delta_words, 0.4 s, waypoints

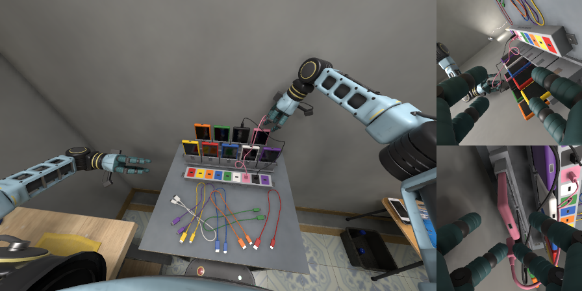R 214 383 465, -32 94 8, -39 -5 -92, 46, tips 19 -35 130, 19 27 131, -19 10 131, -19 -9 130. L -284 470 312, 98 21 -1, -16 78 60, 43, tips 19 30 131, 19 -29 131, -19 -30 131, -19 30 131. Base. Camera 620, 0 75 67, 100 0 0

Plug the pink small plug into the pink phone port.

R down 5 tipaway 0 open 1t500501500i500500500m500481491r500519490 L right 0 open 1t500500500i500500500m500499499r500501500
